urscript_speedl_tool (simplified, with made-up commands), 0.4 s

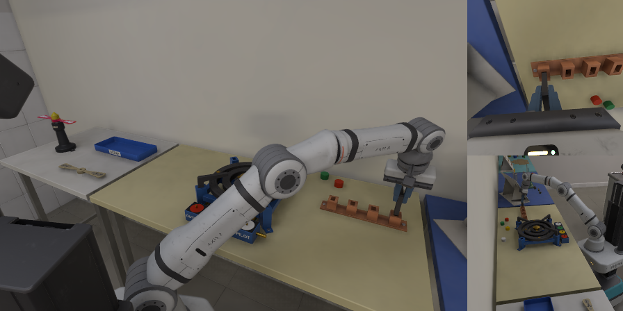R 472 464 639, 12 97 22, -87 0 49, 12. Base. Camera 560, -2 43 90, 100 4 0

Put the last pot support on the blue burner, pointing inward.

speedl(in_tool([-0.058, 0.168, -0.166, 0.18, -0.03, 0.65]), a=5)
rq_move(255)
set_base([0.000, 0.000, 0.000])
